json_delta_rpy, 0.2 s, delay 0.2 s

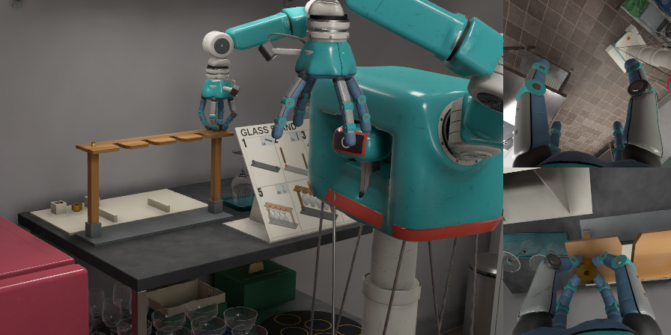R 175 -576 249, -1 1 -100, 79 -61 -1, 24, tips 0 -18 122, 18 0 122, 0 19 122, -19 0 122. L 436 398 436, 0 0 -100, 0 -100 0, 126, tips 0 73 123, 73 0 123, 0 -73 123, -73 0 123. Base. Camera 1047 1418 656, -43 -87 -23, -90 43 3

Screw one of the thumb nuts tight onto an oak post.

{"right": {"position": {"x": 0.7, "y": 0.3, "z": -0.3}, "rotation": {"roll": 0.1, "pitch": 0.1, "yaw": -11.9}, "grip": 0.07, "thumb": {"thumb_x": 0.0, "thumb_y": 2.1, "thumb_z": -2.0}, "index": {"index_x": -3.1, "index_y": 0.0, "index_z": -3.0}, "middle": {"middle_x": 0.0, "middle_y": -2.3, "middle_z": -3.2}, "ring": {"ring_x": 2.3, "ring_y": 0.0, "ring_z": -3.1}}}
